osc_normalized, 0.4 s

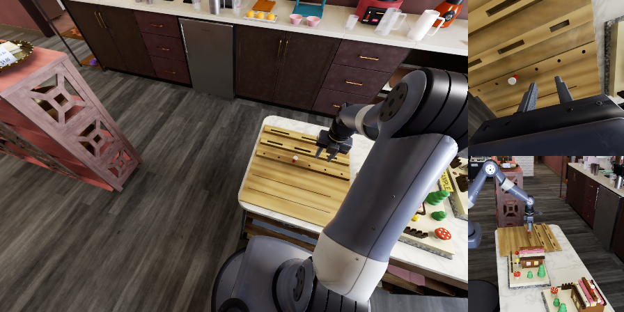R 540 -1 128, 0 -1 -100, -2 -100 1, 38. Base. Camera 8 180 752, 53 21 -82, 37 -93 0

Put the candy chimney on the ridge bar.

[0.035, 0.487, -0.173, -0.004, -0.006, 0.013, 0.32, 0.000, 0.000, 0.000]
